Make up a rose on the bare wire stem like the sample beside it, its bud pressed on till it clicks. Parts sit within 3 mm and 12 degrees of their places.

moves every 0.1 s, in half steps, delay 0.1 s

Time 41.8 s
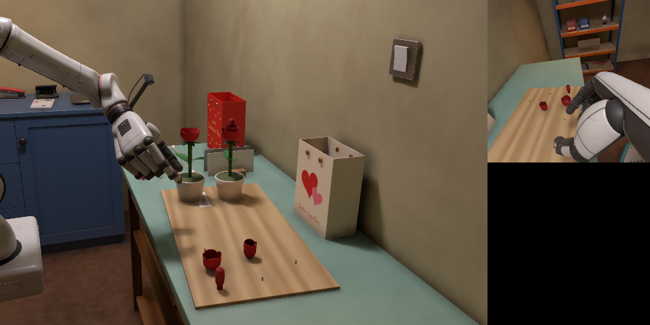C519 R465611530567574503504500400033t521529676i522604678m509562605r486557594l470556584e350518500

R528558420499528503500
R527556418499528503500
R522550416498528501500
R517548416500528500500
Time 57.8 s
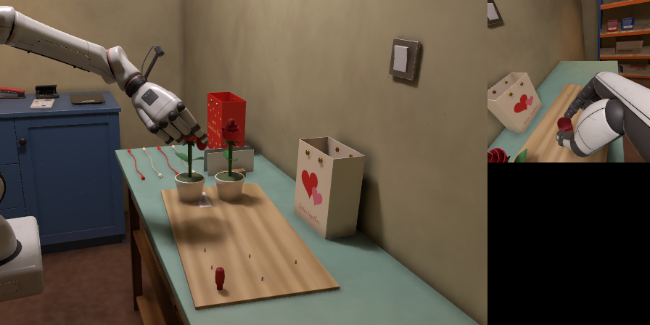C519 R474588562562573529542499409013t521542676i522589678m509564589r486560580l469559573e348518498

R457454568502484499500
R464460557503486501500
R473468543503488501500
R486482521
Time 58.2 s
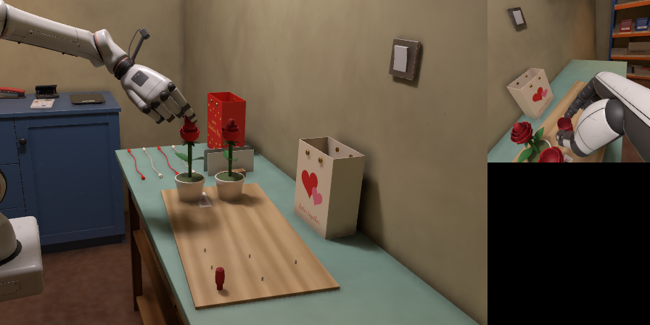C519 R466579575559572535551500414013t521542676i522589678m509564589r486560580l469559573e347518496

hold
hold
hold
R499500523
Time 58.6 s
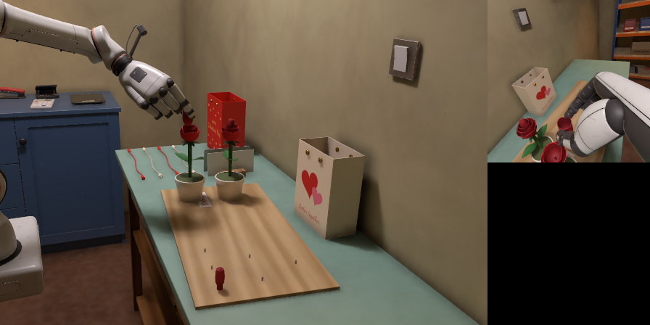C519 R465579576559572536552500414013t521542676i522589678m509564589r486560580l469559573e347518496

R497502547
R497508556
R500512547
R501518531
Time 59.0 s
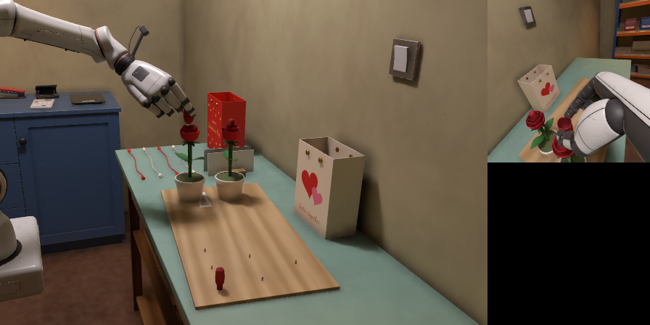C519 R465581586559572536552500414013t521542676i522589678m509564589r486560580l469559573e353518504

R500522513
R499522503
R499520498
R498518496
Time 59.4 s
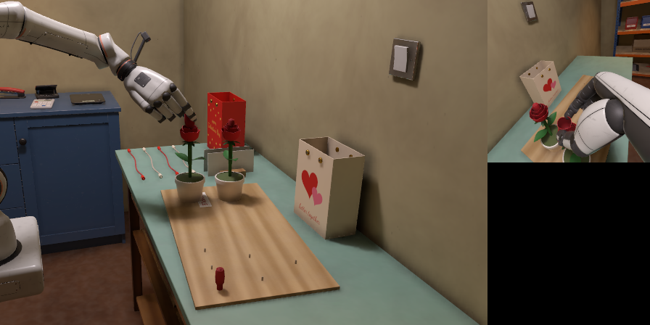C519 R465586589559572536552500414013t521542676i522589678m509564589r486560580l469559573e354518506

R500516496
R501516497
R499516498
R499510498
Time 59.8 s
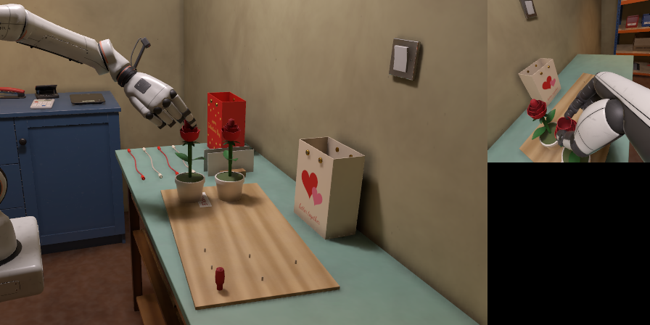C519 R465590588559572536552500415013t521542676i522589678m509564589r486560580l469559573e354518507

hold
hold
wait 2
R499500498t502508498i501493498
R499502498t500503500i500498500
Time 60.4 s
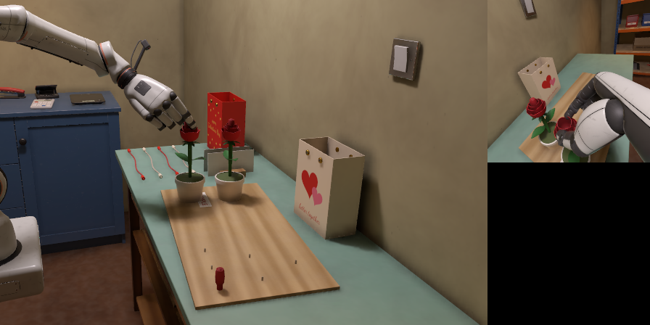C519 R465590588559572536552500415013t522542676i522589678m509564589r486560580l469559573e354518507

Rt500499500i500501500
Rt500498500i500501500
Rt500498500i500501500
Rt500498500i500502500
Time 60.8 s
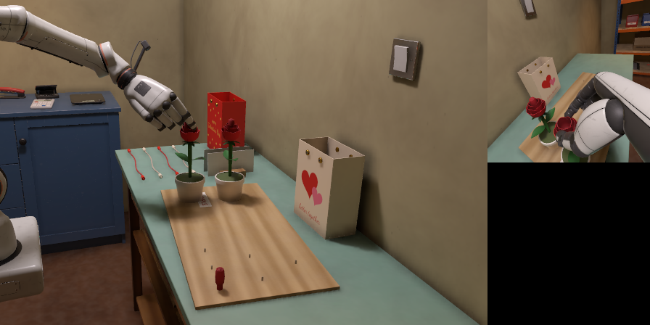C519 R465591588559572536552500415016t522540677i522591678m509564589r486560580l469559573e355518507

Rt500497500i500504500
R498496496t500499500i500502500
R485478488t500497500i500503500m500497505r500500504l501497504
R466458475i500502500m500497507r500498505l500498504
